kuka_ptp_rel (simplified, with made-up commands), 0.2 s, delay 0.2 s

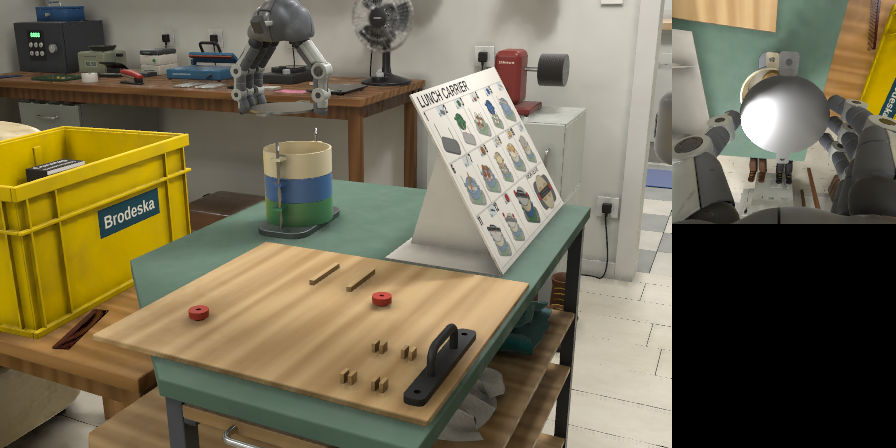R joints 9 61 8 42 -34 91 -36, 808 -74 227, 1 0 -100, 100 9 1, 119, tips 0 -71 176, 30 66 179, 0 72 178, -30 66 179. Torso joints 758. Base. Camera 59 1044 415, 48 -83 -30, -87 -50 -2

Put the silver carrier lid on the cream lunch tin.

PTP_REL {A1 0.78, A2 -2.71, A3 0.57, A4 7.82, A5 1.76, A6 -6.78, A7 3.30}
GRIP(104.5)
